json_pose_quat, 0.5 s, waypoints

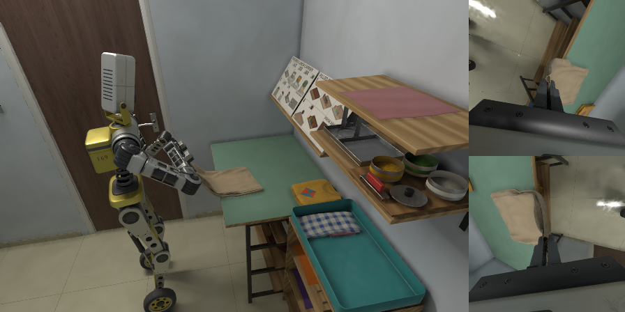R 347 -22 943, 49 1 -87, -87 -2 -49, 5. L 336 110 943, 48 1 -87, 87 2 48, 4. Base. Camera 164 -1308 1826, 27 80 -53, 94 -35 -5
{"right": {"position": [0.347, -0.022, 0.943], "rotation": [0.181, -0.690, 0.678, -0.176], "gripper": 0.005}, "left": {"position": [0.336, 0.110, 0.943], "rotation": [0.175, 0.678, 0.691, 0.179], "gripper": 0.004}, "base": [0.000, 0.000, 0.000]}

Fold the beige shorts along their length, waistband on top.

{"right": {"position": [0.348, -0.022, 0.942], "rotation": [0.175, -0.692, 0.678, -0.174], "gripper": 0.000}, "left": {"position": [0.339, 0.110, 0.942], "rotation": [0.173, 0.681, 0.690, 0.175], "gripper": 0.000}, "base": [0.118, 0.000, -0.009]}
